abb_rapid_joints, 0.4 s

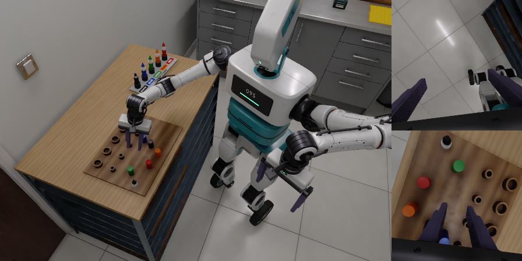R joints 55 31 -33 89 -135 113 169, 561 -280 94, 18 -5 -98, 62 -77 16, 41. L joints -17 130 35 103 130 -93 32, 388 327 308, 0 0 -100, 0 -100 0, 128. Torso joints 382. Base. Camera 865 448 1129, -43 -46 -78, -74 67 1
T_ROB_R: MoveAbsJ [55.0,31.1,-33.2,88.5,-134.8,113.2,168.5], vmax, fine, tool0;
T_ROB_R: g_MoveTo 40.5;
T_ROB_L: MoveAbsJ [-17.0,129.7,35.4,102.8,129.5,-92.8,32.1], vmax, fine, tool0;
T_ROB_L: g_MoveTo 128.0;
Set_torso [382.3];
Set_base [0.0,0.0,0.0];

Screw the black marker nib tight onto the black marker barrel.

T_ROB_R: MoveAbsJ [66.0,16.2,-38.7,62.0,-136.3,106.5,163.0], vmax, fine, tool0;
T_ROB_L: MoveAbsJ [-17.0,129.6,35.4,102.7,129.6,-92.8,32.1], vmax, fine, tool0;
